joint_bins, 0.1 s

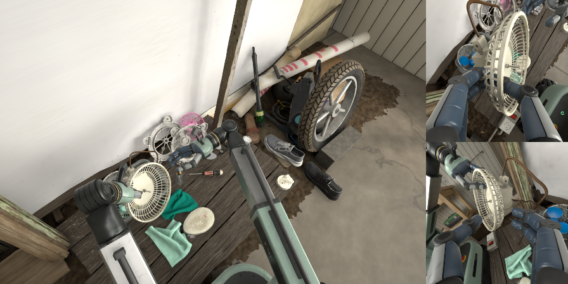R joints 25 90 195 84 -109 31, 633 -188 506, 10 99 -10, 83 -14 -53, 51, tips 0 -35 146, 12 33 147, -12 33 146. L joints -9 114 158 20 -94 46, 632 -12 551, 25 -39 -88, -85 -52 -1, 0, tips 0 -4 139, 12 -16 149, -12 -15 144. Torso joints 19. Camera 250 83 1340, 36 -43 -82, -68 -72 8

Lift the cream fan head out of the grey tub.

125 128 126 129 131 129 103 128 128 128 128 128 128 128 128 128 128 128 128 128 128 128 0 128 128 128 128 128 128 128 128 128 128
